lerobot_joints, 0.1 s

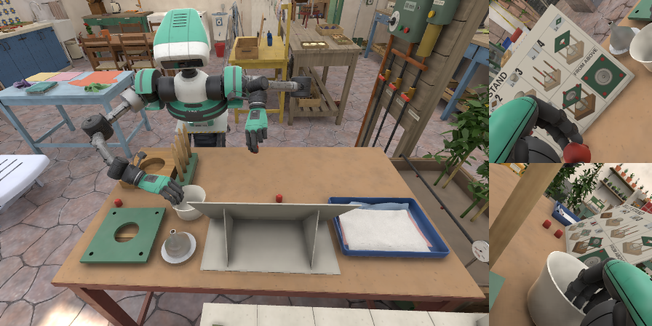R joints 84 39 -76 84 121 -46 -56, 582 -7 55, 7 39 -92, 16 91 39, 30, tips 15 24 124, 21 69 125, 4 70 125, -12 70 122, -27 72 109. L joints 67 88 -31 133 76 -75 32, 467 293 200, 12 12 -99, -97 21 -10, 17, tips 16 -29 124, 24 -61 125, 6 -62 126, -10 -43 56, -22 -42 51. Torso joints 165. Base. Camera 1163 283 696, -77 -3 -63, -2 100 -3
{"right_j1.pos": 84.0, "right_j2.pos": 39.2, "right_j3.pos": -75.7, "right_j4.pos": 84.2, "right_j5.pos": 121.3, "right_j6.pos": -46.4, "right_j7.pos": -56.3, "right_grip.pos": 31, "right_thumb_x.pos": 15.3, "right_thumb_y.pos": 24.3, "right_thumb_z.pos": 124.3, "right_index_x.pos": 21.2, "right_index_y.pos": 69.5, "right_index_z.pos": 125.1, "right_middle_x.pos": 4.2, "right_middle_y.pos": 69.6, "right_middle_z.pos": 125.0, "right_ring_x.pos": -12.2, "right_ring_y.pos": 69.8, "right_ring_z.pos": 121.8, "right_little_x.pos": -27.4, "right_little_y.pos": 71.9, "right_little_z.pos": 109.4, "left_j1.pos": 66.8, "left_j2.pos": 88.3, "left_j3.pos": -30.8, "left_j4.pos": 133.1, "left_j5.pos": 75.9, "left_j6.pos": -75.1, "left_j7.pos": 31.5, "left_grip.pos": 17, "left_thumb_x.pos": 15.6, "left_thumb_y.pos": -29.4, "left_thumb_z.pos": 124.2, "left_index_x.pos": 24.1, "left_index_y.pos": -60.5, "left_index_z.pos": 125.4, "left_middle_x.pos": 5.8, "left_middle_y.pos": -61.6, "left_middle_z.pos": 125.5, "left_ring_x.pos": -10.0, "left_ring_y.pos": -42.9, "left_ring_z.pos": 55.5, "left_little_x.pos": -22.0, "left_little_y.pos": -41.8, "left_little_z.pos": 50.6, "t1.pos": 164.7, "forward.pos": 0.0, "left.pos": 0.0, "turn_left.pos": 0.0}

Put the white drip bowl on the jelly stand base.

{"right_j1.pos": 84.0, "right_j2.pos": 39.2, "right_j3.pos": -75.7, "right_j4.pos": 84.2, "right_j5.pos": 121.3, "right_j6.pos": -46.5, "right_j7.pos": -56.2, "right_grip.pos": 31, "right_thumb_x.pos": 15.1, "right_thumb_y.pos": 24.1, "right_thumb_z.pos": 123.7, "right_index_x.pos": 21.2, "right_index_y.pos": 69.7, "right_index_z.pos": 125.2, "right_middle_x.pos": 4.2, "right_middle_y.pos": 69.7, "right_middle_z.pos": 125.0, "right_ring_x.pos": -12.2, "right_ring_y.pos": 69.4, "right_ring_z.pos": 121.8, "right_little_x.pos": -27.4, "right_little_y.pos": 71.4, "right_little_z.pos": 109.2, "left_j1.pos": 66.8, "left_j2.pos": 88.3, "left_j3.pos": -30.8, "left_j4.pos": 133.1, "left_j5.pos": 75.9, "left_j6.pos": -75.1, "left_j7.pos": 31.5, "left_grip.pos": 2, "left_thumb_x.pos": 16.5, "left_thumb_y.pos": -49.1, "left_thumb_z.pos": 117.5, "left_index_x.pos": 22.1, "left_index_y.pos": -50.5, "left_index_z.pos": 121.4, "left_middle_x.pos": 5.5, "left_middle_y.pos": -51.4, "left_middle_z.pos": 121.3, "left_ring_x.pos": -10.1, "left_ring_y.pos": -43.1, "left_ring_z.pos": 55.2, "left_little_x.pos": -21.6, "left_little_y.pos": -41.8, "left_little_z.pos": 50.6, "t1.pos": 164.7, "forward.pos": -0.1, "left.pos": 0.0, "turn_left.pos": 0.0}
